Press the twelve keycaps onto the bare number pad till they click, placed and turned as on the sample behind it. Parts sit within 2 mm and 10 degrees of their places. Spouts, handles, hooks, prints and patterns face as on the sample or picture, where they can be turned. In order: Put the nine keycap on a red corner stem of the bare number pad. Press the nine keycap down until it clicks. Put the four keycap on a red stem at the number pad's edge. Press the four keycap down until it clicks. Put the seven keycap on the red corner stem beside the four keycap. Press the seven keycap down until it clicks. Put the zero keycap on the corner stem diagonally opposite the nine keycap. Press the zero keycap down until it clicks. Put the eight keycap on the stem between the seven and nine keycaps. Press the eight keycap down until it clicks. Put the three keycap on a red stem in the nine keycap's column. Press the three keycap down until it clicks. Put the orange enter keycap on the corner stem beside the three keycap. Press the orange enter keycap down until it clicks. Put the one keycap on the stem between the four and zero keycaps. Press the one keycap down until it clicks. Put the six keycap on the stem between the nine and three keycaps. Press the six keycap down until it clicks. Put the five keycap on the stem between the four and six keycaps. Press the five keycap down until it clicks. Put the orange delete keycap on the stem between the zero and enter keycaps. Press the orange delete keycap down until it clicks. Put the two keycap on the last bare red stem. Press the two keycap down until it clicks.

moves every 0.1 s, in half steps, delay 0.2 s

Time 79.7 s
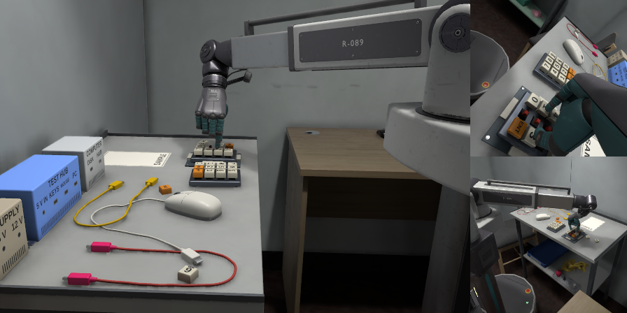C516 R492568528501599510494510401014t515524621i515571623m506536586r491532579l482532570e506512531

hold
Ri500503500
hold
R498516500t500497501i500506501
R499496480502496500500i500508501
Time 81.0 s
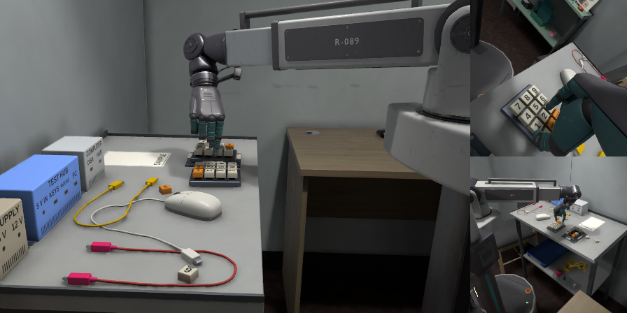C516 R490563489499600508525508403019t515521622i515574623m506537587r491532579l482532570e500507496

R493500356496466498500
R493500358494468498500
R493500358494468498500
R493500358494466498500
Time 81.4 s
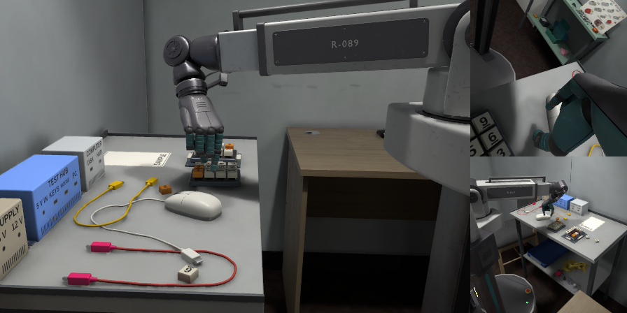C516 R489562460498600506547506412019t515521622i515574623m506537587r491532579l482532570e496508470

R494502360496466498500
R491502358496466498500
R491500358496468498500
R491500358496468498500
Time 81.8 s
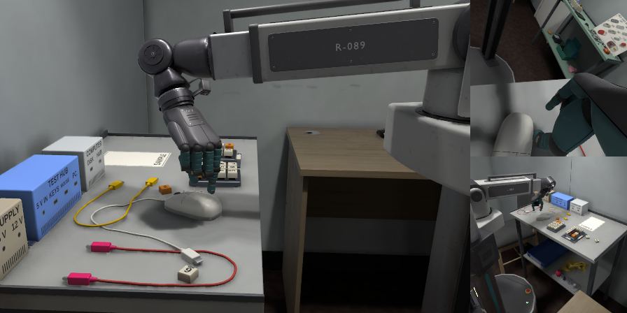C516 R487563430498600504568504426019t515521622i515574623m506537587r491532579l482532570e491508443

R494504362496468498500
R492520370496470496500
R493538382496472496500
R494550420496482498500
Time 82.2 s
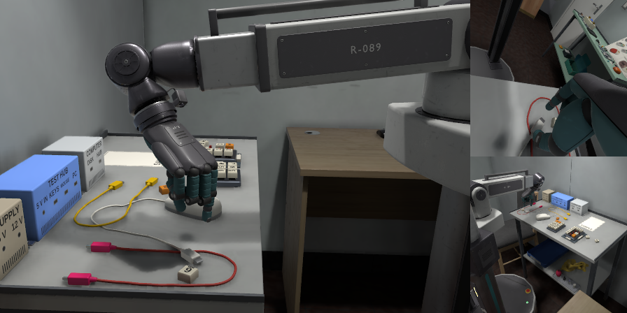C516 R486564401499600503583502444019t515521622i515574623m506537587r491532579l482532570e486510416

R497548456496490500500
R497530482
hold
R498502500
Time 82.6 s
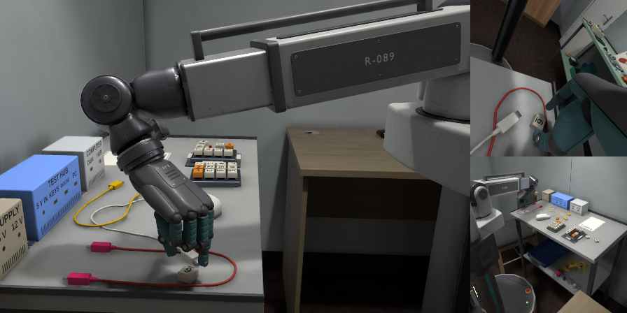C516 R486573389500600501588501452019t515521622i515574623m506537587r491532579l482532570e484517404

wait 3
R498500502
hold
R498502502
hold
hold
